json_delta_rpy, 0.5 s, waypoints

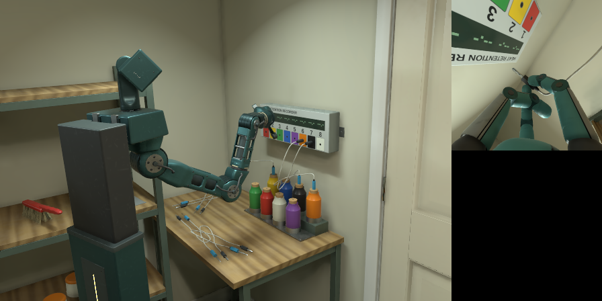R 685 -53 486, 77 64 -3, -64 77 -1, 18, tips 0 29 106, 10 6 151, -10 6 151. Base. Camera -727 -948 755, 77 59 -25, 60 -80 -5

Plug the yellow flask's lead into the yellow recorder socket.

{"arm": {"position": {"x": 0.1, "y": 0.5, "z": -72.3}, "thumb": {"thumb_x": 0.0, "thumb_y": 0.0, "thumb_z": 0.9}, "index": {"index_x": -20.4, "index_y": -12.1, "index_z": -13.7}, "middle": {"middle_x": 20.5, "middle_y": -12.1, "middle_z": -14.2}}, "base": {"forward": 0.1, "left": 0.0, "turn_left": 0.0}}
